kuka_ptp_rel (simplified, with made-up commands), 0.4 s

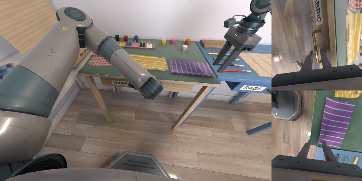R joints 114 53 -101 95 -75 97 -48, 609 -366 884, 0 0 -100, 100 0 0, 50. L joints 103 7 -115 127 51 -86 38, 549 -19 720, 64 0 -77, 77 1 64, 30. Torso joints 472. Base. Camera 132 8 1193, 64 8 -76, 12 -99 0

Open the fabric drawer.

R: PTP_REL {A1 -0.03, A2 -0.01, A3 -0.01, A4 -0.06, A5 -0.01, A6 -0.01, A7 -0.05}
L: PTP_REL {A1 0.04, A2 0.01, A3 0.22, A4 -0.19, A5 0.53, A6 0.20, A7 -0.31}
L: GRIP(0.1)
